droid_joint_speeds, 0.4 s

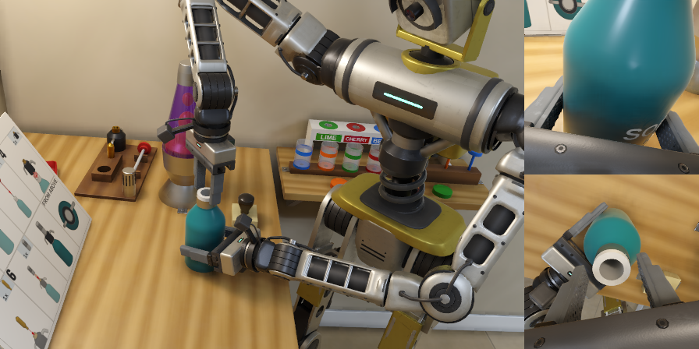R joints -36 129 20 133 -81 53 75, 314 -259 185, 0 0 -100, -27 -96 0, 53. L joints 29 -1 -81 74 -110 7 -42, 315 -272 52, 18 -96 -23, -98 -18 0, 82. Torso joints 466. Base. Camera 901 313 728, -68 -52 -52, -65 75 11

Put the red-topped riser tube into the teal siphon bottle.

[0.13, -0.04, 0.01, 0.01, 0.11, 0.10, -0.08, 0.50, 0.00, 0.00, 0.00, 0.00, -0.01, 0.00, 0.00, 0.36, 0.000, 0.000, 0.000, 0.000]
